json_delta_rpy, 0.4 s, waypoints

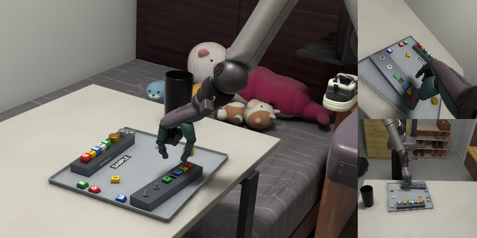R 512 102 71, 0 0 -100, 95 31 0, 17, tips 15 25 124, 15 69 126, 7 43 74, -10 41 66, -21 39 59. Base. Camera -109 1058 675, 49 -77 -41, -83 -56 5

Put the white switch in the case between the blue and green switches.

{"arm": {"position": {"x": 19.8, "y": -68.1, "z": -19.8}, "rotation": {"roll": 0.2, "pitch": -0.2, "yaw": 27.3}, "thumb": {"thumb_x": -0.2, "thumb_y": 0.1, "thumb_z": 0.0}, "index": {"index_x": -0.1, "index_y": -0.3, "index_z": 0.0}, "middle": {"middle_x": -0.1, "middle_y": 0.0, "middle_z": -0.3}, "ring": {"ring_x": -0.1, "ring_y": 0.0, "ring_z": -0.4}, "little": {"little_x": 0.3, "little_y": 0.0, "little_z": 0.1}}}
